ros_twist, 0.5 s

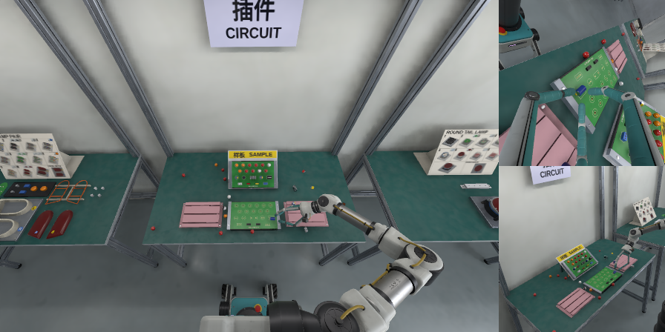R 498 -164 819, 3 77 -64, 88 29 38, 30, tips 0 -22 200, 18 11 199, -18 11 199. Base. Camera 75 -10 1881, 58 1 -81, 0 -100 -1

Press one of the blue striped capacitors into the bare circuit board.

twist: {linear: {x: -0.001, y: 0.037, z: -0.031}, angular: {x: 0.00, y: 0.00, z: -0.02}}
gripper: {position: 0.030}
thumb: {thumb_x: 0.000, thumb_y: 0.000, thumb_z: 0.000}
index: {index_x: 0.000, index_y: 0.000, index_z: 0.000}
middle: {middle_x: 0.000, middle_y: 0.000, middle_z: 0.000}
cmd_vel: {linear: {x: 0.000, y: 0.000}, angular: {z: 0.000}}
